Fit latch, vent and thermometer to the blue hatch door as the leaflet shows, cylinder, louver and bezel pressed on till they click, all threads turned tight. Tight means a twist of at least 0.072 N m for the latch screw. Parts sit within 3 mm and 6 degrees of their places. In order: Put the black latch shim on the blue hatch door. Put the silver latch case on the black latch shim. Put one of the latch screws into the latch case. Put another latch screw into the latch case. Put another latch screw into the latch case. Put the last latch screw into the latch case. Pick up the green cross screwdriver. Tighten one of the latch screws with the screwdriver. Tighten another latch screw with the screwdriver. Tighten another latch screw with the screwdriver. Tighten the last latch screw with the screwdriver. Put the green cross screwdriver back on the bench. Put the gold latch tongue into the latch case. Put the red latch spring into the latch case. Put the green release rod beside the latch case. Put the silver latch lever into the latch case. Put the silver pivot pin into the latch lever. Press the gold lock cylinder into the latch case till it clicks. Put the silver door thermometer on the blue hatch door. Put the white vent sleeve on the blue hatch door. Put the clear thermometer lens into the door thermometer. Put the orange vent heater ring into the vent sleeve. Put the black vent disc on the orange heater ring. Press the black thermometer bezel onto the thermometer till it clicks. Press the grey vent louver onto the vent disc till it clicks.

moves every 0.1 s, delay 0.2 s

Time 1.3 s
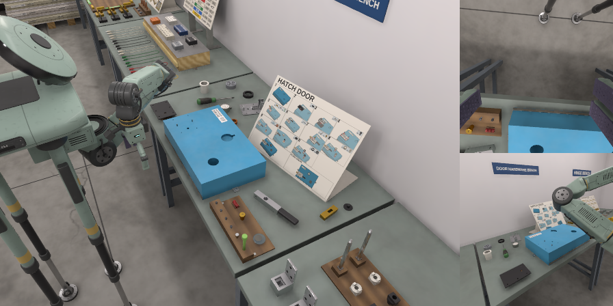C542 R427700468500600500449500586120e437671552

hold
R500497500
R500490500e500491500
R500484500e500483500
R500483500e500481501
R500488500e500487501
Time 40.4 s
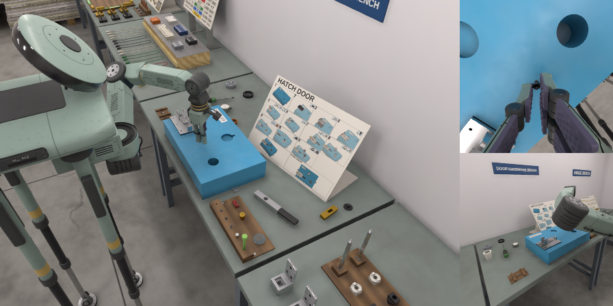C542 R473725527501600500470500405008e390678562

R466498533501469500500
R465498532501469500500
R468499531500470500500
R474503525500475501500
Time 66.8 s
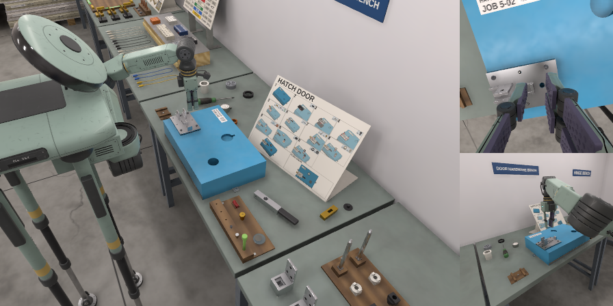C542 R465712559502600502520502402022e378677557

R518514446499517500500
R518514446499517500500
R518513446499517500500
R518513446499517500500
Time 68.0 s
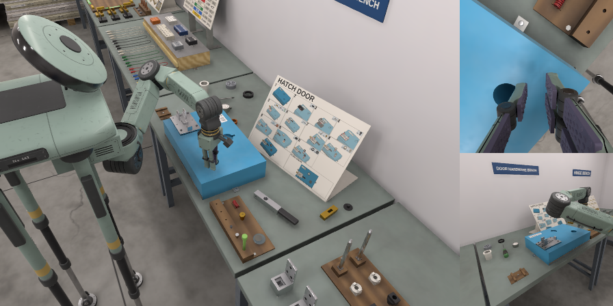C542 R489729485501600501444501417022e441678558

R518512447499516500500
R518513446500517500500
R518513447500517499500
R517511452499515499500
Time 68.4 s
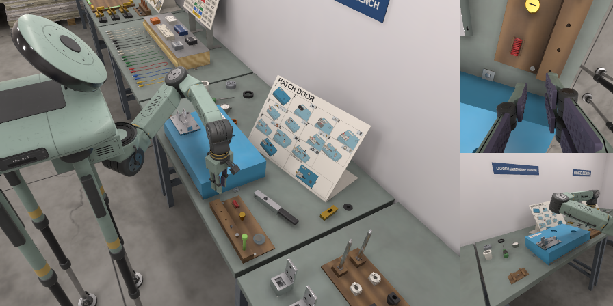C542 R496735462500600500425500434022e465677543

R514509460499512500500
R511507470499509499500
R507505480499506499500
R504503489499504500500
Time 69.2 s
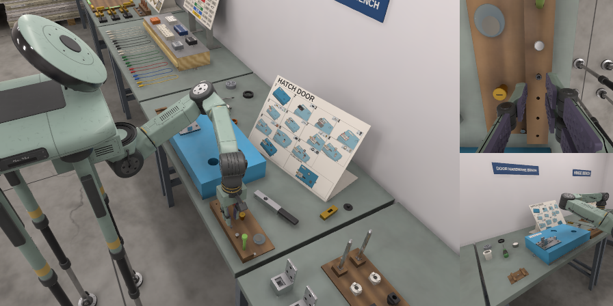C542 R504741438499600500410500455022e481679525

hold
R499507500
R498514500
R498516499
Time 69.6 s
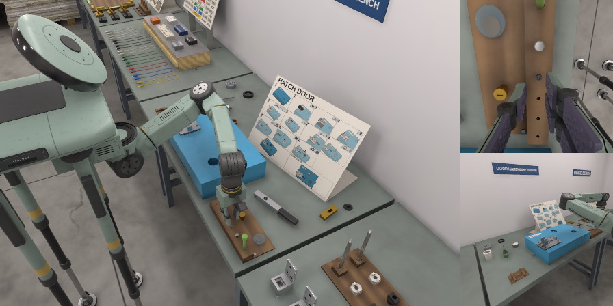C542 R504741438500600500410500456022e481680525

R499514499
R499512500
R500508500
R500504500
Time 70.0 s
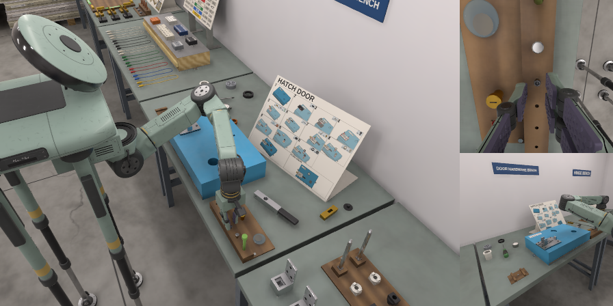C542 R503748438500600500410500455022e482682525

hold
R500500500500500500485
hold
hold
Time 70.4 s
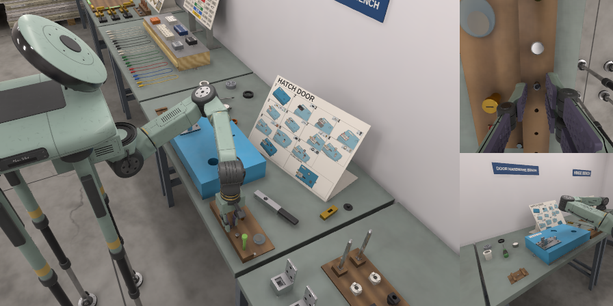C542 R503749438500600500410500455022e482683525

hold
hold
hold
R500499500500500500497
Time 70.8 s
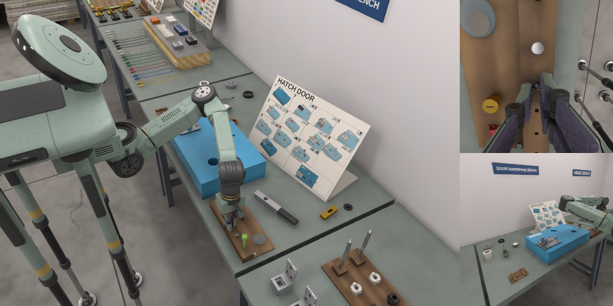C542 R503749438500600500410500456008e483683525

R500493500
R500487500
R500486500
R500488500
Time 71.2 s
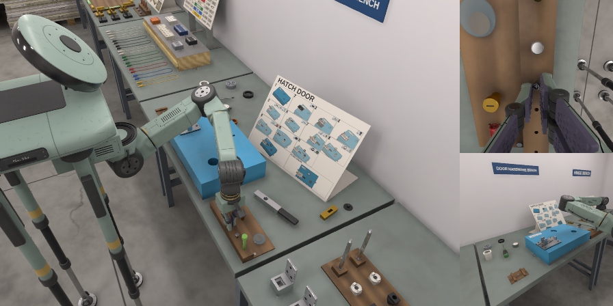C542 R503747438500600500410500456008e482681525

R500493500
hold
hold
hold
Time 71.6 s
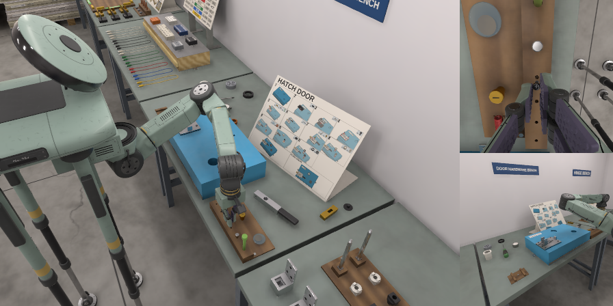C542 R503743438500600500410500455008e481680525

R499491503
R498483509500498500500
R495481525500492500500e486504522
R491483542500487500500e478514536
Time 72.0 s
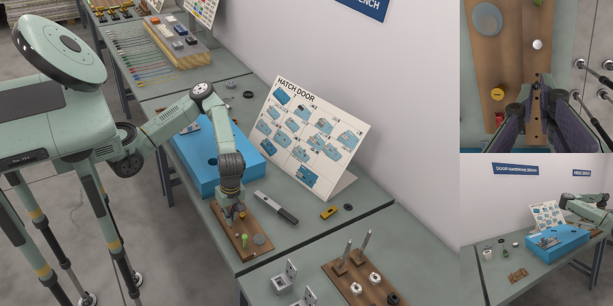C542 R503739439500600500411500454008e480678527

R489486552500484500500e467509542
R487487555501483500500
R486487557501483500500
R487487557501483500500
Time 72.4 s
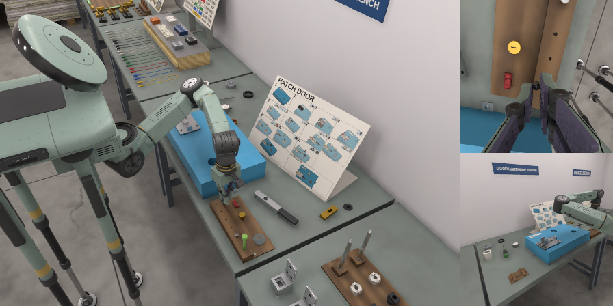C542 R499733460501600500423501436008e466682544

R487487556501483500500e446495530
R486487556501483500500e443494526
R484487555501484500500
R482487554501483501500
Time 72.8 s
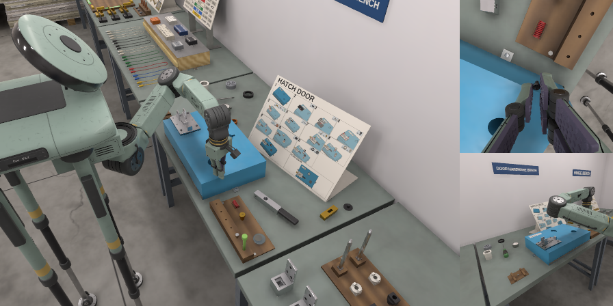C542 R493727485502600501442502418008e442680559

R480487554501482501500
R478486554501483500500
R475486553501483500500e441500504
R474486551501483501500e441492497
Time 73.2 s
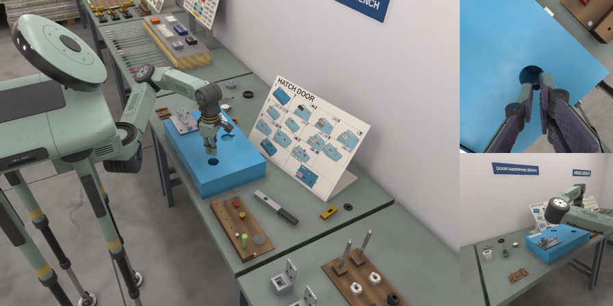C542 R485721508502600501465502406008e418682565

R472486550501483501500e439484489
R469486548501483500500e443490487
R466485548501483500500
R466486547501483500500e452495483
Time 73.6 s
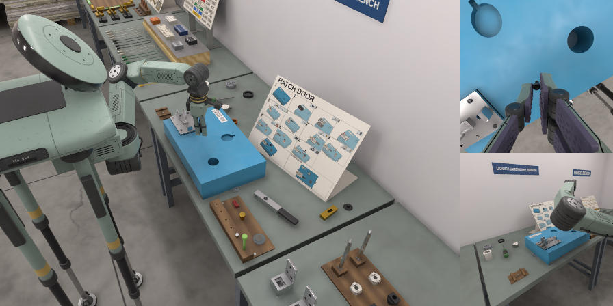C542 R474715527501600502487502401008e398679564

R466486545501483501500e454487477
R464486544502483501500e461491478
R463487545502483501500
R465490544501483500500e470495480
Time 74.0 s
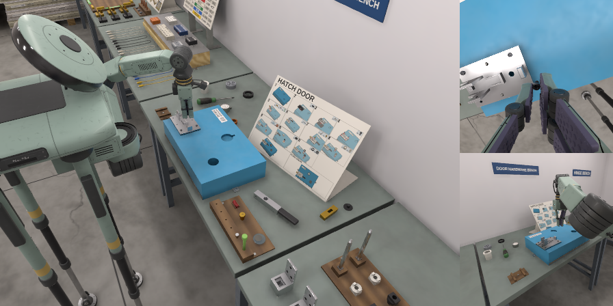C542 R459709548501600503513503401008e376677557

R467500542501482500500e472490476
R468512538501482501500e476497481
R476527529501488501500
R487536518
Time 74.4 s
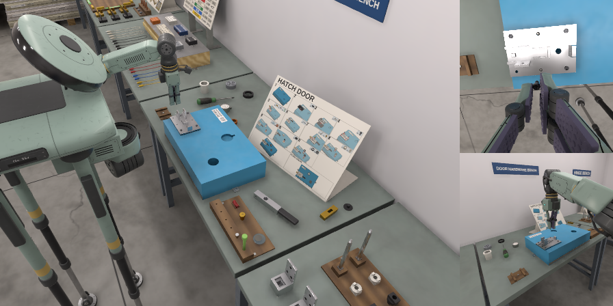C542 R444707567500600504539504408008e362675548

R494538509
R498533503
R500525500
R500517500
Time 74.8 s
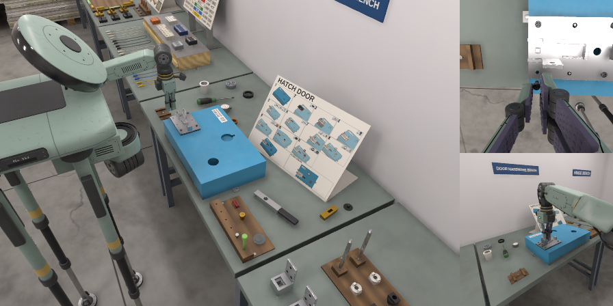C542 R438724574499600505545505411008e355683546

R500508500
hold
hold
hold
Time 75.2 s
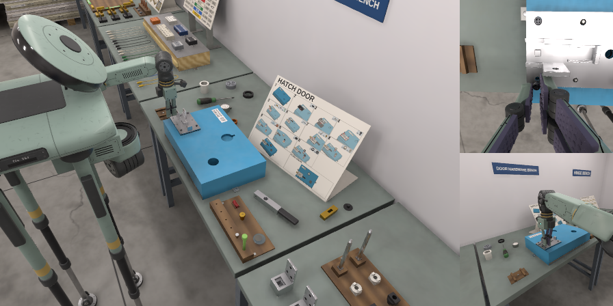C542 R438728574499600505545505411008e354686546

R500502500
R501504501501500499500
R501505501
R500505500
R499505500
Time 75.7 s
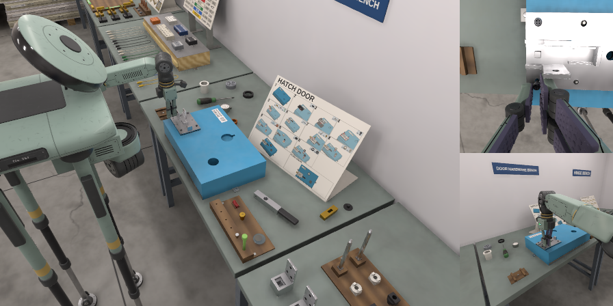C542 R439730574500600506545505411008e354687546

R500505500
R500505500
R500505500
R500504500
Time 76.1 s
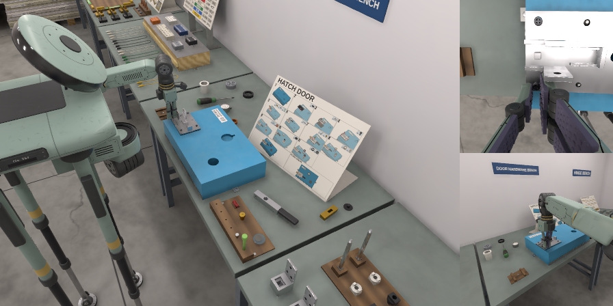C542 R439732574500600506545505411008e353688546

R500504500
R500503500
R500500500
hold
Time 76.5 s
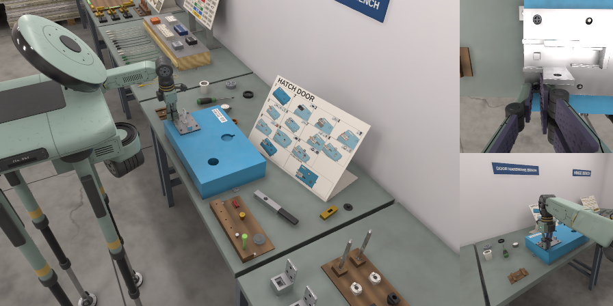C542 R439733574500600506545505411008e353688547

hold
hold
hold
hold
R500500500500500500508
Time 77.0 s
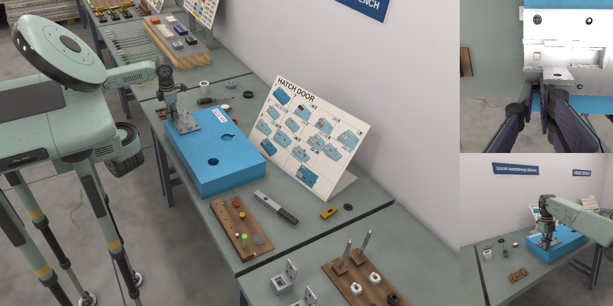C542 R439733574500600506545505411008e353688546

hold
hold
hold
R500499500
R500492500
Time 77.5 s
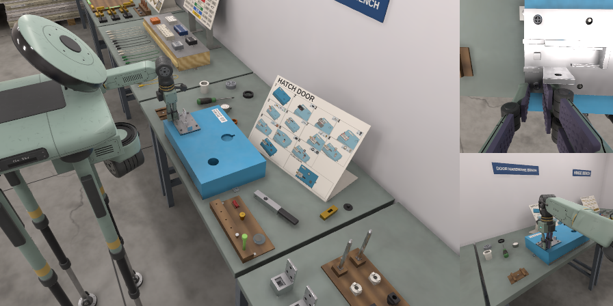C542 R438733574500600506545505411016e353688546

R500482500
R500471500
R501463501500499500531
R503465507500492500500
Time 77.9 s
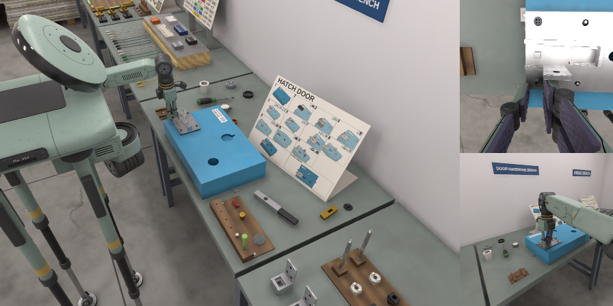C542 R438728574500600506545505411016e354685546

R506475513499484500500
R509491519499477500500
R511504523500471500500
R512509524500468500500e518498512
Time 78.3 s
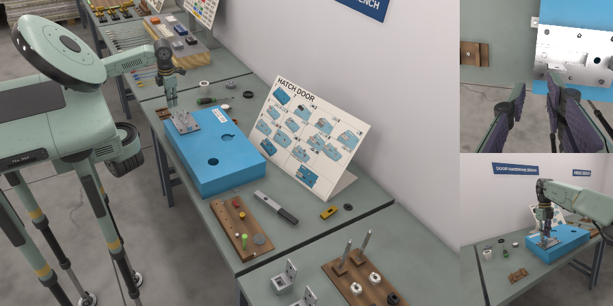C542 R440715578499600505559504420035e359676547

R512510525500467500500e518507516
R512511525500468499500e518506514
R512510525500469499500e518500510
R512509526500468500500
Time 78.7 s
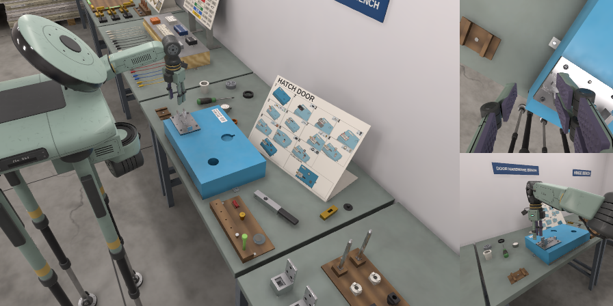C542 R445718587497600503587504451047e366677551

R512510525501468500500
R513510525501468499500
R512510525501468499500
R512510525501469499500
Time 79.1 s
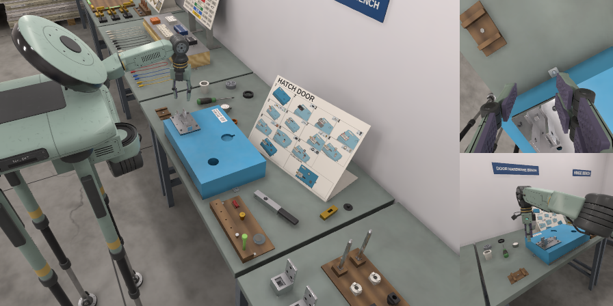C542 R451723600496600501600504504047e377676556

R513510526501468499500
R512509525501469499500
R512509525501468499500
R512510525501468499500
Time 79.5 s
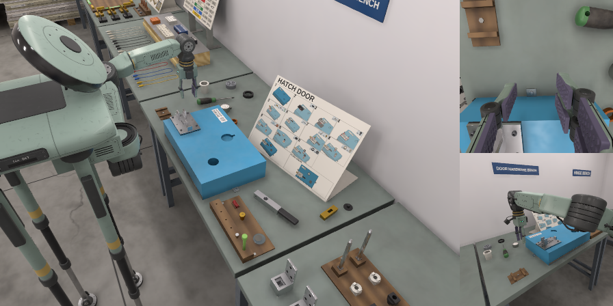C542 R457727611497600499586503550047e386677560

R512510525501469500500
R512510525501468500500
R513510525501468499500
R513510525501468499500
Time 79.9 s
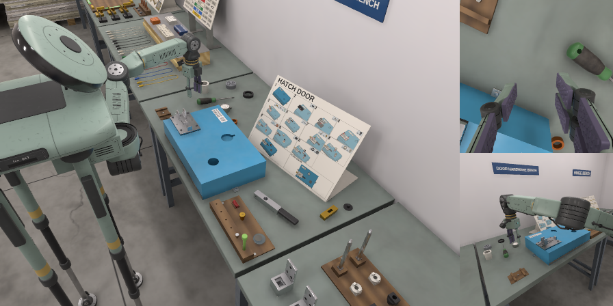C542 R462731622498600499552502585047e397679563

R512510526501468500500
R513510526501468500500
R512511524502470500500
R509513519502475500500
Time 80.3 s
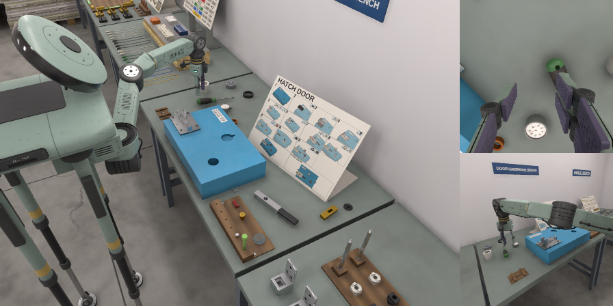C542 R468735633500600498505502600047e411684566

R506514513501482500500
R504514508501490500500
R502512503
R501507501
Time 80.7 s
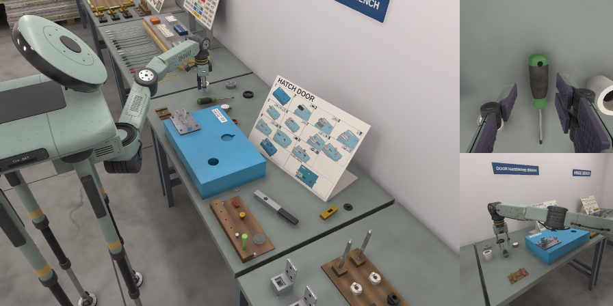C542 R471741640500600499471501596047e421689567

hold
R500500500
hold
R500501500
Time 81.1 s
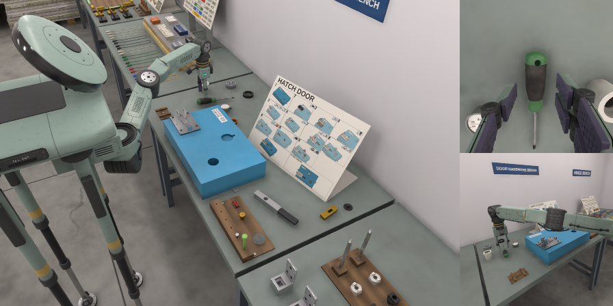C542 R472744641500600500471500596047e420690567

R501507500
R501514500500501499500
R501520500
R501522499
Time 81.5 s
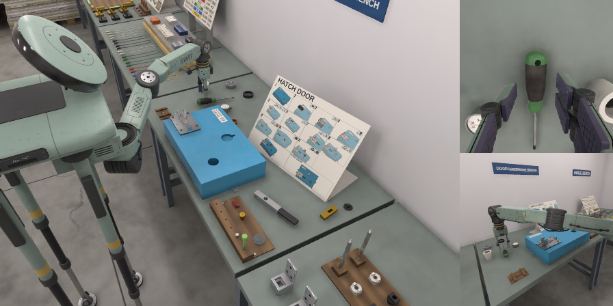C542 R472745641500600500471500596047e420690567

R501520500
R500516500
R500512500
R500507500
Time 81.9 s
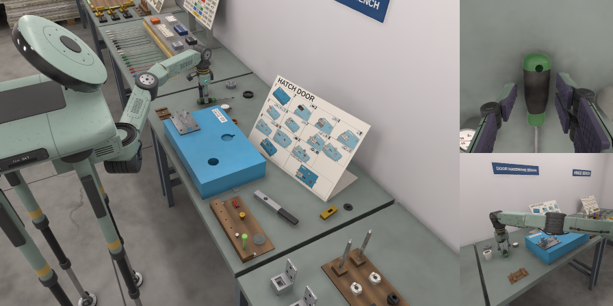C542 R472754641501600500472500596047e418695568

R500503500
hold
R500500500500500500473
hold
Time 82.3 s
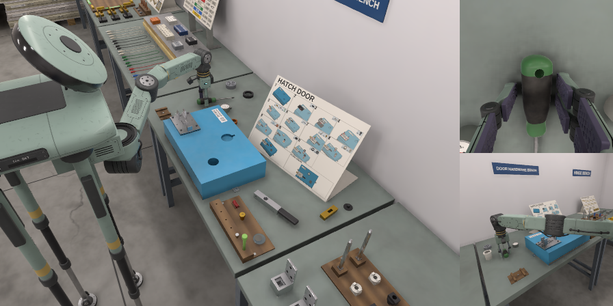C542 R472757641501600500472500596047e417696569

hold
hold
hold
hold
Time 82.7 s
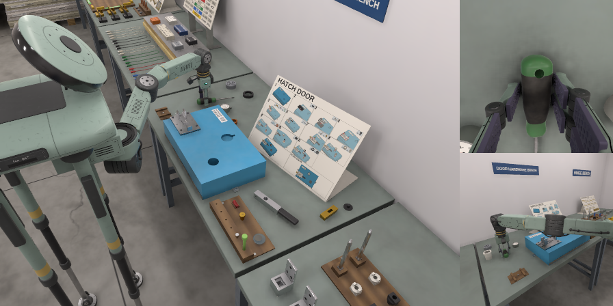C542 R472757641501600500472500596033e417696569

hold
hold
R500499500
R500494500
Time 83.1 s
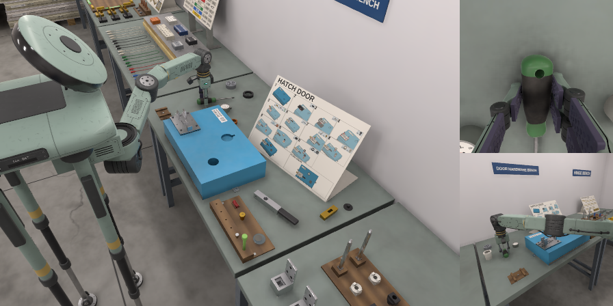C542 R472757641501600500472500596032e417696569

R500487500
R500481500
R500480500
R500484500
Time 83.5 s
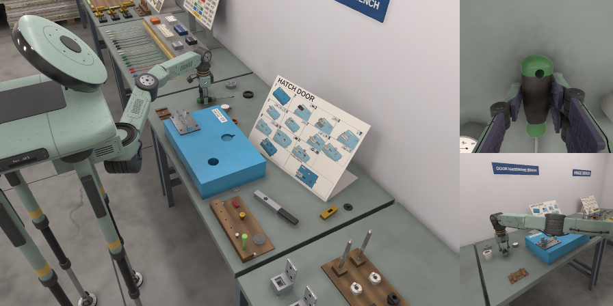C542 R472753641500600500472500596032e418693568

R500489500
R500495500
hold
R500500500
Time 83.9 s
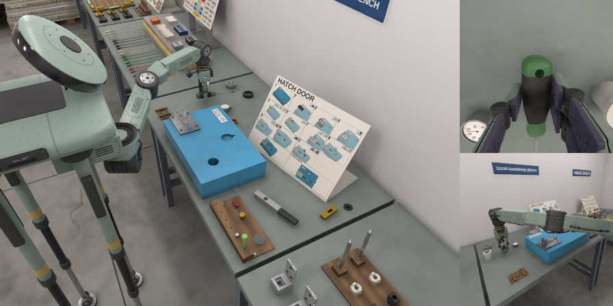C542 R472747641501600500472500596032e419691568

hold
B499500500
B492500500
B480500500
B465500500
B454500500
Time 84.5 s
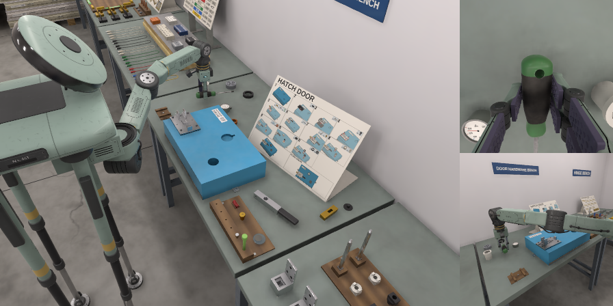C542 R471748640500600500472500596032e416691566

B446500500
B441500499
B441499499
B445499500
